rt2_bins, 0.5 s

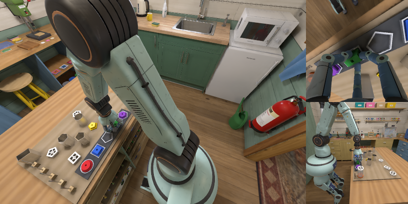R 341 -57 38, 1 -1 -100, 88 48 0, 22, tips 0 -22 146, 13 7 144, -17 12 145. Base. Camera 2 141 669, 24 -57 -78, -92 -39 0

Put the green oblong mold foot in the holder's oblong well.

0 128 127 130 128 128 128 200 128 114 133 139 133 132 116 140 133 128 128 128
